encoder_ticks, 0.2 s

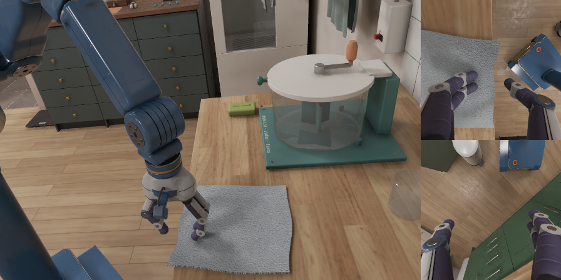R joints 160 29 95 -30 -64 -88, 522 -384 203, 0 0 -100, -1 100 0, 126, tips 0 -75 146, 12 74 147, -12 74 147. L joints 130 8 86 -7 -43 39, 593 276 24, -2 -1 -100, -76 -65 2, 46, tips 0 32 145, 12 -31 147, -12 -31 147. Torso joints 749. Camera 1020 58 527, -66 50 -55, 66 74 -13
3868,2382,3130,1702,1318,1047,126,0,-75,146,12,74,147,-12,74,147,3522,2139,3032,1969,1561,2493,46,0,32,145,12,-31,147,-12,-31,147,749

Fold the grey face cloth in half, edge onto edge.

3869,2384,3130,1700,1317,1047,126,0,-75,146,12,74,147,-12,74,147,3536,2118,3089,1925,1641,2549,47,0,33,146,12,-31,147,-12,-32,146,749
